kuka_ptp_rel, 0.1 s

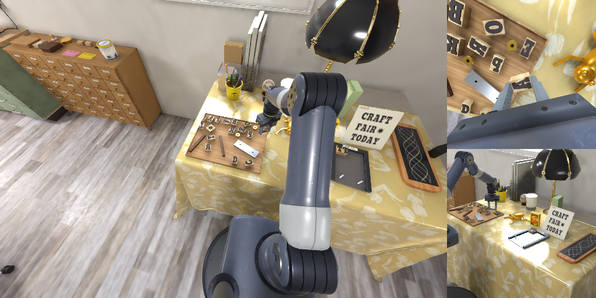R joints -12 58 65 0 57 -30, 610 117 81, 1 0 -100, 67 -74 0, 41. Torso joints 498. Base. Camera 10 173 751, 54 15 -83, 26 -96 0

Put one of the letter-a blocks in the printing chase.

PTP_REL {A1 2.81, A2 -0.52, A3 0.85, A4 -0.11, A5 -0.37, A6 5.75}
GRIP(34.9)
